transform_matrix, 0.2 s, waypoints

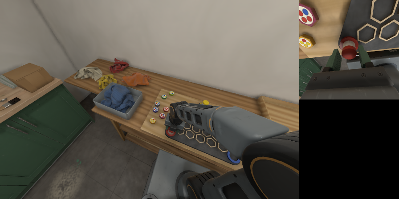R 296 161 79, -1 -1 -100, 0 -100 1, 49. Base. Camera 13 195 635, 60 23 -76, 36 -93 0
matrix: 1.000 0.001 -0.006 0.296 0.001 -1.000 -0.006 0.161 -0.006 0.006 -1.000 0.079; gripper: 0.049
base: 0.000 0.000 0.000

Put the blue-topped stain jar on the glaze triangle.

matrix: 1.000 0.000 0.000 0.304 0.000 -1.000 0.000 0.142 0.000 0.000 -1.000 0.099
